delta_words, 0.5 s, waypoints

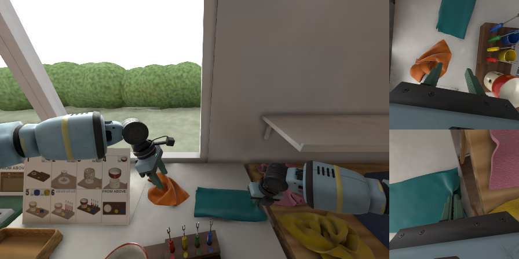R 271 553 350, -3 98 20, 100 4 -7, 2. L -120 388 335, 29 96 -1, -1 -1 -100, 55. Base. Head 0 29. Camera 577, 0 48 88, 100 0 0

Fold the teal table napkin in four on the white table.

R left 21 up 42 away 1 cw 1 tipright 2 close 2 L right 0 B500500500 E499501
